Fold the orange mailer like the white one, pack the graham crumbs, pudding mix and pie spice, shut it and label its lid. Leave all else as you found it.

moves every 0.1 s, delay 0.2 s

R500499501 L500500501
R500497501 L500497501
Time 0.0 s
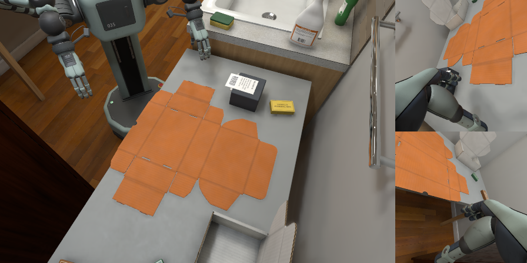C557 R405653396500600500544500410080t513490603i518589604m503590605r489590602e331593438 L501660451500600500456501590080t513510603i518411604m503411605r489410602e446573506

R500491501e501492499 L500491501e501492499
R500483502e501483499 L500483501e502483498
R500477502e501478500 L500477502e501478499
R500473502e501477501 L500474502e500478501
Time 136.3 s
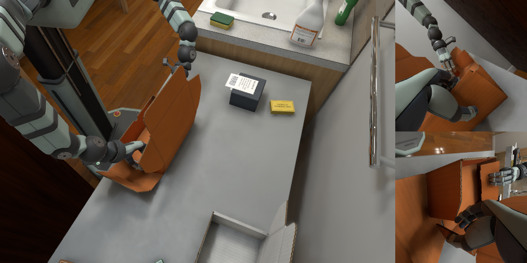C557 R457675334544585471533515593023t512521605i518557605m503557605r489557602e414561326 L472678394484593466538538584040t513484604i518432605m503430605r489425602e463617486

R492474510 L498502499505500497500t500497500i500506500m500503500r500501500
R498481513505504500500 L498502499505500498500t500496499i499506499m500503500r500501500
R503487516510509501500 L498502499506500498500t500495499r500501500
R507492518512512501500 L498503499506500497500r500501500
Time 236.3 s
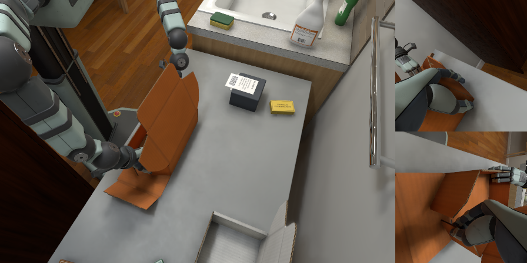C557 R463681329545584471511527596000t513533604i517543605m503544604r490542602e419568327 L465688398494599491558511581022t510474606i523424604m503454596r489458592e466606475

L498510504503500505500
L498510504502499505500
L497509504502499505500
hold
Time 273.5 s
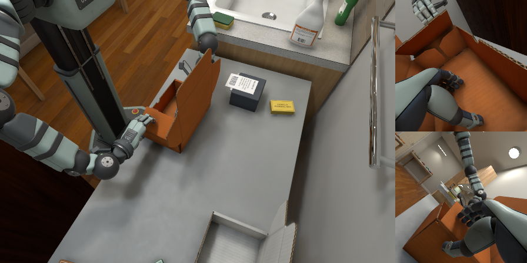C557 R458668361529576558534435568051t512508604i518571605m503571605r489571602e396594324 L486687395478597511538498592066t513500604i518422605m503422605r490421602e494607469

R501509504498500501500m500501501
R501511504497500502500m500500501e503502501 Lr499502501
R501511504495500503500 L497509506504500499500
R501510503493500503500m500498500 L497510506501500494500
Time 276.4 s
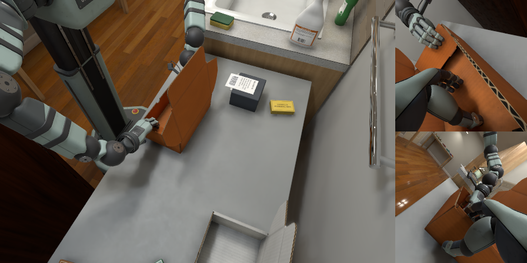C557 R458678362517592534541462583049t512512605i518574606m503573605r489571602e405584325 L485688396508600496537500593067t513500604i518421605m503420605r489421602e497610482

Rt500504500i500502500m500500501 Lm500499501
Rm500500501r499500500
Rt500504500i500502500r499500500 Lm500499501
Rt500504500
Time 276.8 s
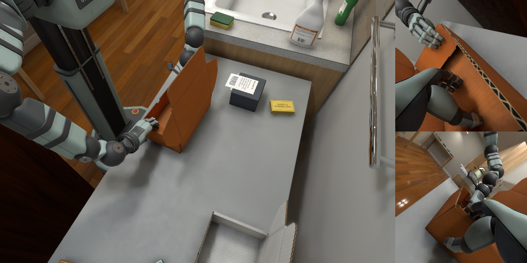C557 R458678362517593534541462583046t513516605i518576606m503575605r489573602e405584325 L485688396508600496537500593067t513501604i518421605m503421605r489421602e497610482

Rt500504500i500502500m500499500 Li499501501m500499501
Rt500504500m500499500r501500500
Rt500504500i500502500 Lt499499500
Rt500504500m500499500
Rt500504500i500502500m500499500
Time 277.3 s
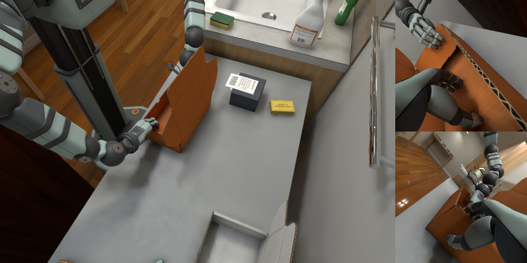C557 R458678362517593534541462583043t513521605i518578606m503575605r489574602e405584325 L485688396508600496537501593067t513501604i518421605m503421605r489421602e497610482

Rm500499500 Lm500500501
Rt500503500i500502500m500499500
Rt500504500 Lm501500500
Ri500502500m500499500 Lt500498500
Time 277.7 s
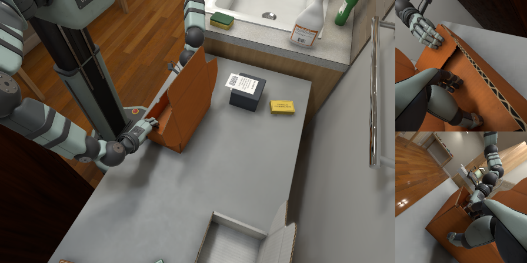C557 R458678362517593534541462583039t513526605i518581606m503575605r490574602e405584325 L485688396507600496537501593066t512500604i517422606m503421606r489421602e497610482

Rt500504500
Rt500504500
Rt500504500i500501500m500499500
Rt499505500 Lm500501500
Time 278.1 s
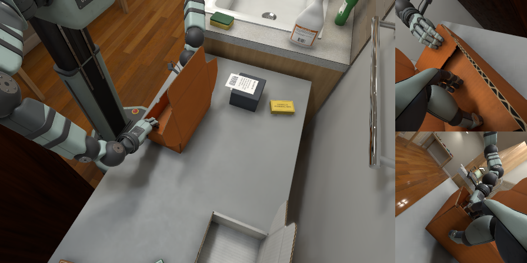C557 R458678362517593534541462583036t513530605i518583606m503575605r490574602e405584325 L485688396507600496537501593066t512500604i518421605m503421605r489421602e497610482

Rt499505500
Rt500502499r500501500
Rt501507497i500496501m500497500r499500500 Lt500498501
Rt502517491i499489502m500493499r500498500
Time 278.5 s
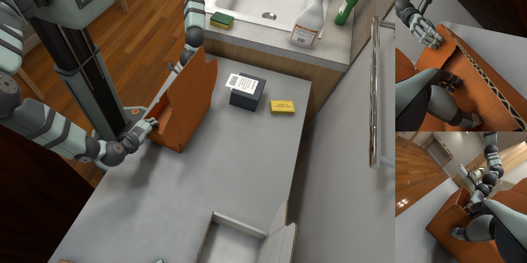C557 R458678362517593534541462583032t513535605i518584606m503576605r490575602e405585325 L485688396507600496537501593066t512500604i517421605m503421605r489421602e497610482

Rt504525486i499482502m500490499r500495500
Rt503523487m500489499 Li500501500m500501500
Rt503517490r500498500
R502498503498500500500t502515491i500493499m500492498r500502500
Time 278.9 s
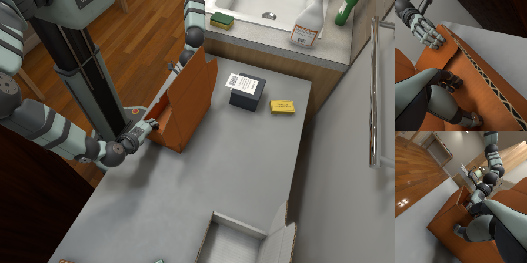C557 R458679361517593534542462583014t513544600i517571608m503571605r489571602e405585325 L485688396507600496537501593066t512500605i517422605m503421605r489421602e497610482

R502499503495500502500 Li500499500
R503499504495500502500t502515492
R503500504495500502500i500493500m500492499r500497500
R503501504495500503500r500495500
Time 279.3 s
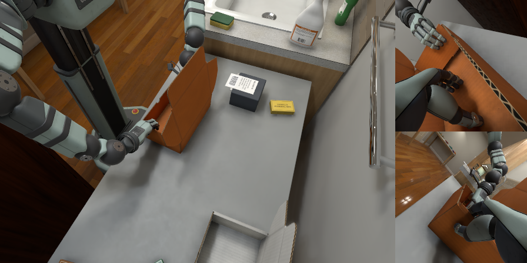C557 R458679362515595528543469585014t513544601i517570607m503570604r489573602e406582325 L485688396507600496537500593066t512500605i517422605m503421605r489421602e497610482

R503502505495499503500t502516491 Lm501501500
R503503505494499503500r500502500 Lt501498499
R503504505494500503500
R503505505494500503500
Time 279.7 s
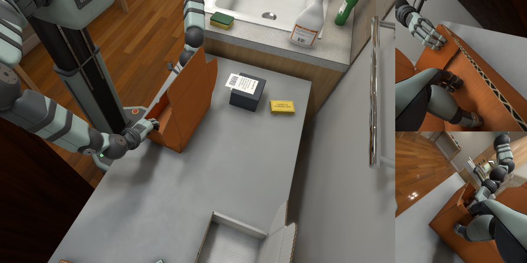C557 R458679362511597520543477587013t513543601i517570607m503569604r489571602e409579326 L485688396508600496537500593065t512500604i517422605m504422605r489421602e497610482

R503506506494500503500t503520488i500493499m500495500r500499500
R503506506494500503500r500496500
R503507506494500504500r500497500 Li501498501m499500501
R503509506495499504500r500501500 Lt500500501
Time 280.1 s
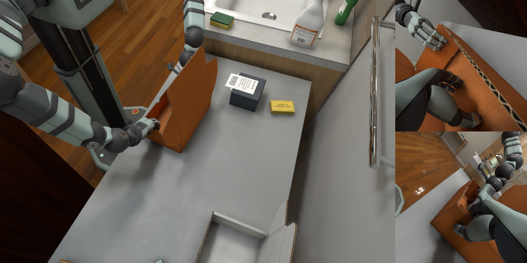C557 R458679362508599513544485589013t514543601i517569607m503569604r489570602e411575327 L484688396508600496537501593064t513499604i517422605m504422605r489421602e496610482

R503512507494499503500r500503500
R503515507494498503500 Lt500501501
R503515507495497503500r501500500 Lt500501500i501497499
R503515507495497503500r500497500 Lm500500499
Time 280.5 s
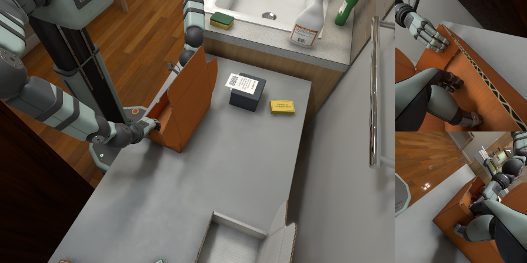C557 R458681362504600506543492590014t514543601i517570606m503569604r489572602e415574328 L485688396507600496537501593064t513499605i517423606m503422606r489421602e497610482

R503514507495497503500
Rr499500500 Lm500498500
R501506504498500501500t502517490r500503500 Lt500499500
Lt500498500
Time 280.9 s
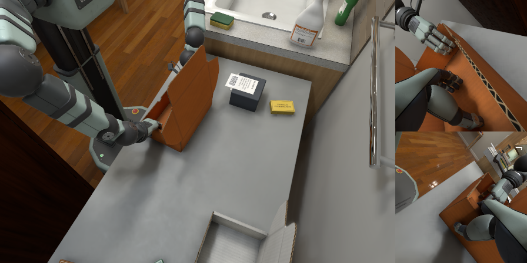C557 R459684363501600501540499592009t515547599i517570606m503568604r489570602e420575330 L485688396508600496537501593068t512502604i518419605m503422605r489421602e497610482

Rr500501500 L498509503503500499500i501501500
Rr500497500 Li501501500
Rr500496500 Lt500498500i501501500m500497500
Rr500498500 Li501502501m501497501
Rr500503500 Lt501497501m501496501
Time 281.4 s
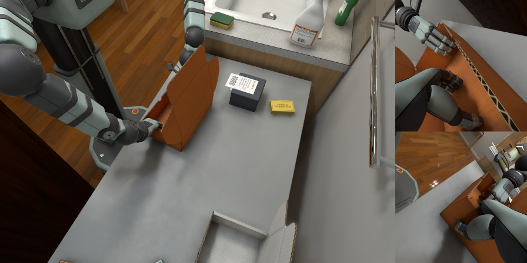C557 R459684363501600501540499592009t515547599i517570606m503568604r489571602e420575330 L485688396508600496536500593067t512501604i518420605m503423605r489421602e497610482

Rt501513492i500495500
R501507503t501510495i500497501m500497500 Li501502501
R501508503t500508496i500499501r500498500 Lm500496500
R500508503t500507497i500499500m500498500
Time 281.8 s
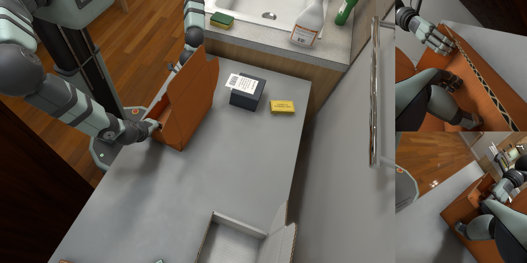C557 R459685363501600501540499592010t515547600i517570607m503569605r489572602e420575330 L485688396508600496536501593066t512500605i517420605m504422605r489421602e497610482

R500507502t501510495i500497500m501497500 Li501502500m500496500
Rt501513492i500495500m501496500r500501500e501506500
Ri500496500r500502500 Li502503500m500501500
Rt501513493r500500499 Lt501497500
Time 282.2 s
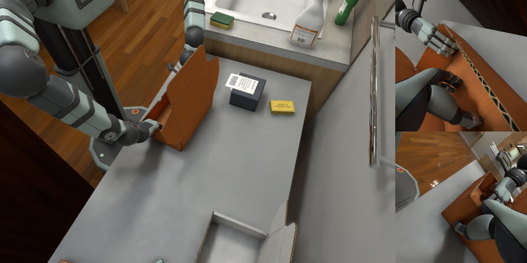C557 R459686363501600500540499592011t515546600i517570607m503569605r489570602e420576330 L485688396508600496536500593068t512500605i517421605m504419605r489421602e497610482

Rt501512494r500497500
L499509505i502503501m500502501
Rt501511494i500497500r500501500
Rt501510495i500498500m500497500
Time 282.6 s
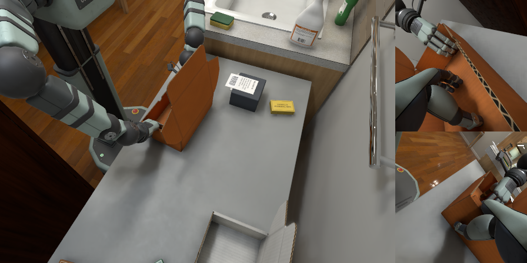C557 R459686363501600500540499592010t515546600i518570607m504569605r489569602e420576330 L485688396508600496536500593067t512500604i517421605m504419605r489421602e497610482

Rt501509496i500499500 Lm500503500
Rt501511494i500497500 Li502503501
Rt502517489i500492499m500494499r500498500
Rt502518488 Lt501498500
Rt502519488i500492499m500493499r500495500
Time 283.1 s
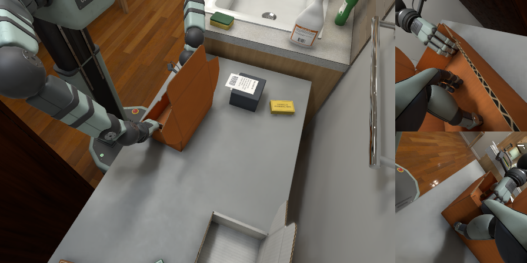C557 R459686363501600500540499592010t515546600i518570607m503568605r489571602e420576330 L485688396508600496536501593066t513499604i518421605m504421605r489421602e497610482

Rr500497500 Li502504501
Rr500501500
Rm500495499r500503500 Lm499501500
Lm499500500
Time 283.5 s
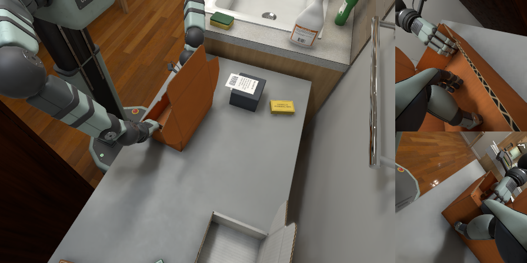C557 R459686363501600500540500592008t515547600i518568606m503567605r489567602e420576330 L485688396508600496536501593065t513499604i518421606m504422605r489421602e497610482

Lt501499500m500499500
Rt502519488r500498500
hold
Lt501500501i502505500
Rr500502500
Rt502516490i499495500m500496500
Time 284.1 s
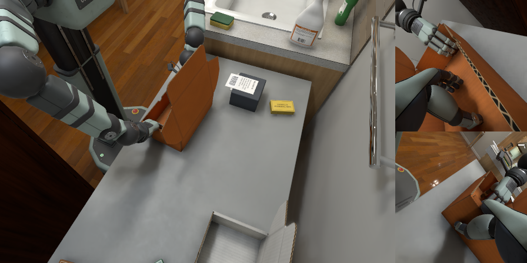C557 R459686363501600500540500592007t515547600i518568606m503567605r489568602e420576330 L485688396508600496536501593065t513499605i518421605m503421605r489421602e497610482

Rt501513493i500498500m500497500
Rt501510495i500501500m500498500r500499500
R500505503t501508496i500501500m500499500
R500506502t501507496i500502500
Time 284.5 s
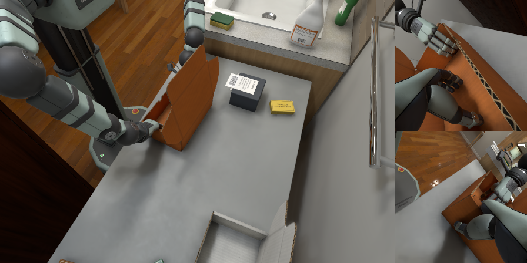C557 R459686363501600500540500592009t515547601i518570606m503568605r489569602e420576330 L485688395508600497536500593065t513500605i518422605m503422605r489421602e497610482

R500507502t500506497m500499500r500501500 Lt500500499
R500507502i500502500m500499500
R500508502t499504499 Li502504501
Rt499504499r500499500
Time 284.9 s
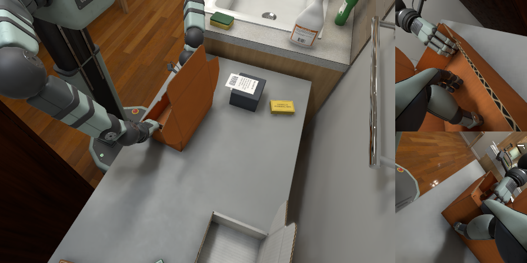C557 R459686363501600500540499592011t515545601i518571606m503568605r489570602e420577330 L485688396508600496536500593066t513500604i518421605m503421605r489421602e497610482

R499508501t499504498i500501500r500499500
hold
hold
R500505501t500510495i500497500m500497500 Lt500501500
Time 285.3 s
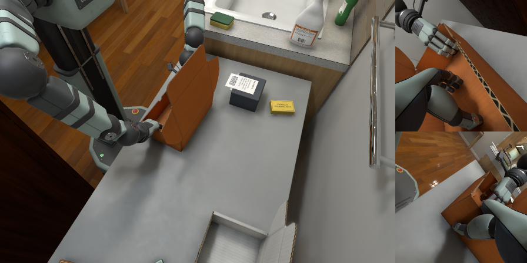C557 R459686363501600501540499592014t514544602i518573606m503568605r489569602e420577330 L485688396508600496536501593066t513500604i518421605m503421605r489421602e496610482

R501503502t501516491i500493500m500495499 Li502505501
R501500502t501517490i500492500 Lt500501501
R502498503t501518492m500495499r500496500
R503497504t501515495i500497499m500494499r500497500
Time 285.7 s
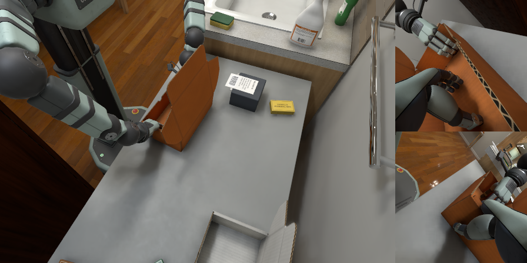C557 R459686363500600500540500592009t514545601i518567606m503566605r489569602e420577330 L485688395508600496536501593066t513500605i518422605m503421605r489421602e497610482

R504497506t500510497i500501499m500496500
R504497507500501500500t500507497i500504499m500498500r500499500
R504497507t499505498i500506500m500499500
R504497506500501499500t499505498i500504500m501500500 Li501503501
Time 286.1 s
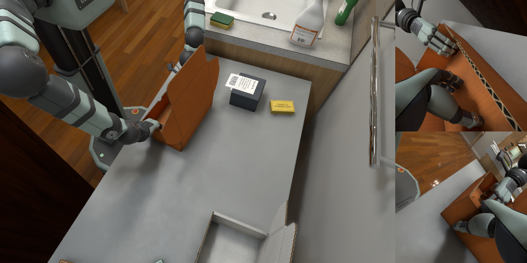C557 R460685364500600500541500591012t514542604i518569606m503565605r489566602e420576331 L485688395508600496536501593066t513501605i518423605m503421605r489421602e497610482

R504497505500502499500t499505498i500503500 Lt499499499
R504497505t499505498 Li501502501
R504497506i500502500m500499500
R504497506501501499500t498506498
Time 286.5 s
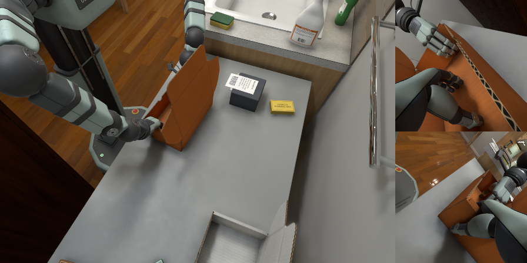C557 R460685365500600499543501590020t514537605i518573606m504566606r489566602e421575331 L485688396508600496536501593065t512500604i517422606m503421605r489421602e497610482

R504496505
Ri500501500 Lt501500500
Rt499509498 Li502502500
hold
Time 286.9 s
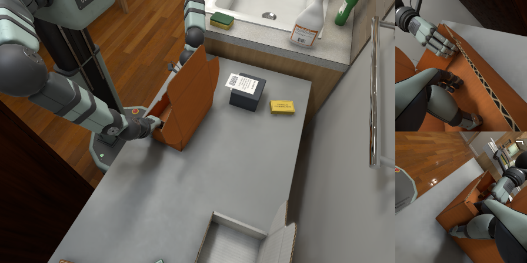C557 R461685366500600500543500590025t514533606i518574606m504567606r489566602e420575331 L485688396508600496536501593065t512500604i517422606m503421605r489421602e497610482

hold
Rt499512497 Lt500496500i501502500m500502500r500503500
Rt500518495i500497500 Lt500493500i500505500m500505500r500506500
Rt500523492i500494500r500499500
Rt500524492i500494500 Lt500493500i500507500m500505500r500506500
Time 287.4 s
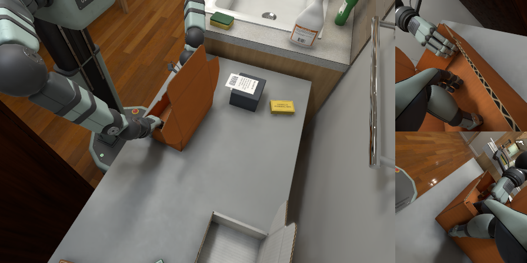C557 R461684366500600500543500590024t514533606i518574606m504567606r489566602e420575331 L485688396508600496536501593064t512499604i517422605m503422605r489424602e497610482

Rm500498499 Lt500493500i501507500m500505500r500505500
Rt500518493 Lt500493500i501507500m500505500r500505500
Rm500497500r500498500 Li501507501m500505500r500505500
Rm500496500 Lt501494500i501507501m500505500r500505500
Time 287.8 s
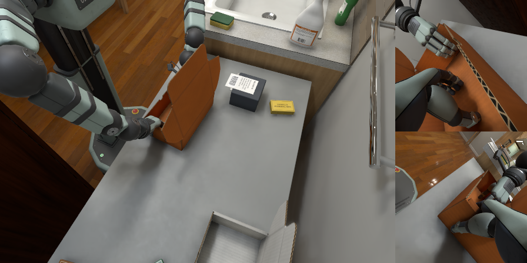C557 R460685366500600500543500590014t515541604i518569606m504567606r489566602e421575331 L485688396508600497537500593054t512494604i517427604m503428605r489430602e497610482

Ri500498500 Lt501494500m500505500r500505500
Rm500496499r500497500 Lt501495501m500505501r500505500
Rt499513494 Lt500495500i501505500m500505500r500505500
Lm500505500r500505500
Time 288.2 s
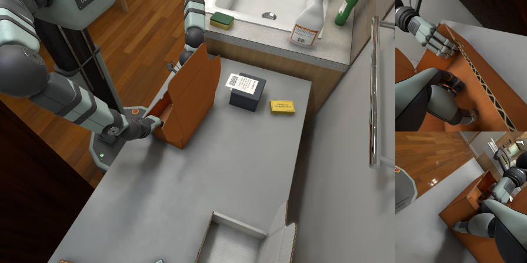C557 R461685366500600500543500590012t515543604i518569606m504567606r489566602e421575331 L485688395508600496536500593043t512489604i517431605m503434605r489436602e497610482

Lm500506500r500505500
Lt500495500i501505501m500505500r500505500
Rt500514494 Lm500505500r500505500
Lt501495501m500505500r500505500
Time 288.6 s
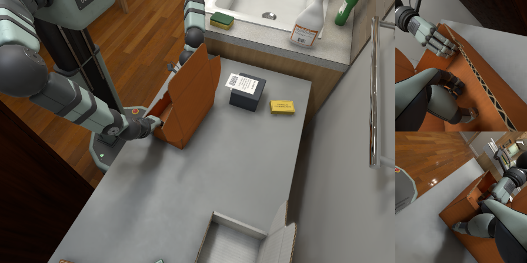C557 R461685366500600500543500590012t514543604i518568606m504567606r489565602e421575331 L485688395508600497536500593039t512487604i517431605m503440605r489442602e497610482

Ri500499500 Lt501495500i501500500m500505500r500505500
Lt501495500m500505500r500505500
Lt501494500m500505500r500505500
Lm500505500r500505500
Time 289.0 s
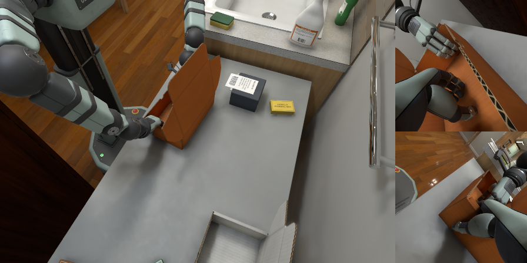C557 R461685366500600500543500590012t514543604i518568606m504567606r489565602e421575331 L485688395508600497536500593033t512484605i516430605m503447605r489448602e497610482

Lt501494500m500506500r500505500
Lt501493500i501501501m500506500r500505500
Lt501492500m500506500r500505500
Lt501491499r500503500
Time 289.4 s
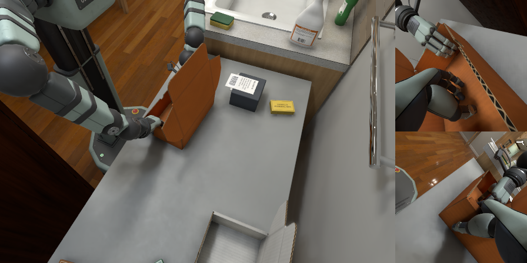C557 R461685366500600500543500590012t514543604i518568606m504567606r489565602e421575331 L485688396509600498536499593028t512482605i517429605m503454606r489455602e497609481

Lt501490499i501500500
Rt500515493 Lt501490499
Lt500490499
Lt500491499
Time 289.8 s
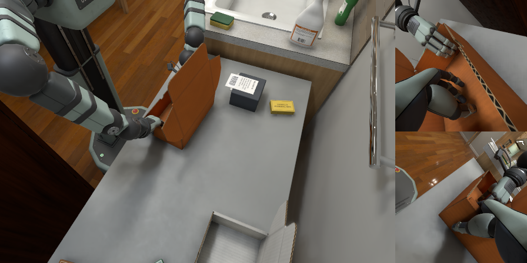C557 R461685366500600500543500590012t514543604i518568606m504567606r489565602e421575331 L485688396509600498536499593022t512478605i517429605m503458606r489458602e497609481

Lt500492499
Lt500491499
hold
Lt500491499
Lt501490499
Lt501489499
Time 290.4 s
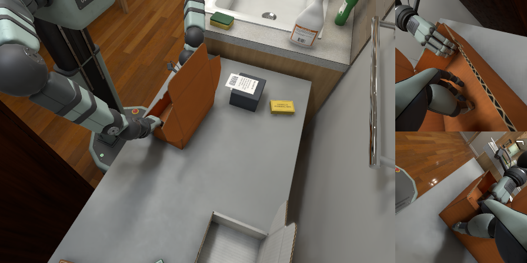C557 R461685366500600500543500590012t514543604i518568606m504567606r489565602e421575331 L485688396509600499536498593019t512475606i517428605m503458606r489458602e497609481

Lt501488498
Lt502488497i501504500m500502499r500492500
Lt502482494i500508500m500503498r500493500
Lt503478493i500510500m500504498
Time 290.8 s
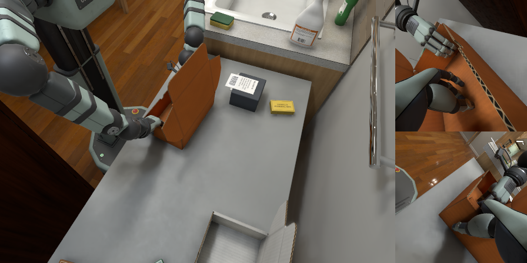C557 R461685366500600500543500590012t514543604i518568606m504567606r489565602e421575331 L485688396509600499536497593018t512474606i517428605m503459605r489454602e497609481

L499510503
Rt500514494 L500505506t501491497
L500499508
Rt500512495i500497500m499494499r501496499 L499491507500500498500i501504500r500501500
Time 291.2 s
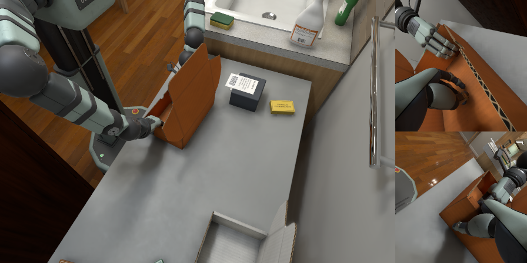C557 R461685366500600500543500590010t514545603i518569606m504567606r489566603e421575331 L485688396508600498537499593000t514454600i517435605m503462604r489451602e497610481

R500498501500501500500i500496500 L498484504497500497500i501504500
R498499501m500494499 L498477502494499495500t499499500r500502500
L498483501t498511504i500497500m500496501r500501500
Lt498510504i500502500r500504500
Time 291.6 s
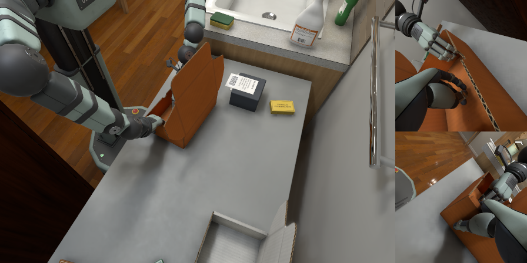C557 R462684367500600500544500590009t514546603i518568606m503566606r490565602e421575331 L485681397513599493536502593000t514453601i518439605m503462604r489452602e499607486

L499499501499500500500i500504500r500505500
Li500504500m500498501r500505500
L500500502500500500500t499503501i500504500m500499501
Li500504500
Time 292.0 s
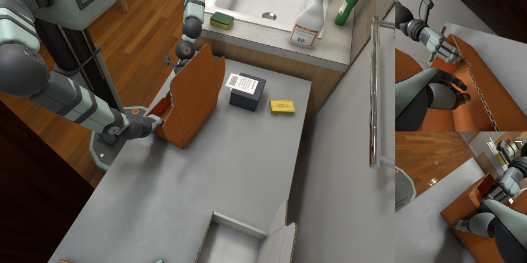C557 R462684366500600500544500590009t514546603i518568606m503566606r490565602e421575331 L484680397513599492536503593000t514461604i518442605m503459604r489457602e499606487

Li500504500
Li500504501
R499500501 L499495500498500499500i500504500
R498500501 L498489499496500497500i500505500
